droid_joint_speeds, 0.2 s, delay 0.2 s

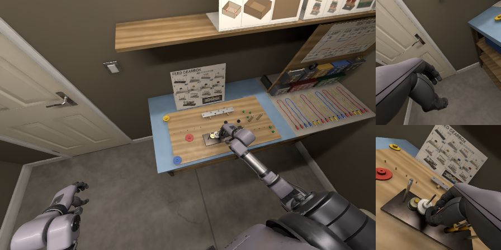R joints -19 27 108 10 -51 30, 399 -411 87, 5 5 -100, 97 -25 4, 13, tips 18 34 126, 22 63 128, 5 61 127, -15 92 122, -35 82 110. L joints -9 36 122 26 -72 19, 441 389 206, 0 0 -100, -100 0 0, 44, tips 15 -18 124, 23 -76 126, 5 -76 125, -13 -76 122, -34 -77 109. Torso joints 797. Base. Head -29 62. Camera 216 -32 871, 41 -23 -88, -49 -87 0

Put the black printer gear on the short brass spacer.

[0.00, -0.01, -0.01, 0.00, 0.01, -0.01, 1.00, -0.001, -0.021, 0.005, 0.002, 0.008, 0.001, 0.000, 0.009, 0.004, 0.000, 0.000, 0.000, 0.000, 0.000, 0.000, 0.00, 0.00, 0.00, 0.00, 0.00, 0.00, 0.54, 0.000, 0.000, 0.000, 0.000, 0.000, 0.000, 0.000, 0.000, 0.000, 0.000, 0.000, 0.000, 0.000, 0.000, 0.000, 0.000, 0.000, 0.000, 0.00, 0.00, 0.00]
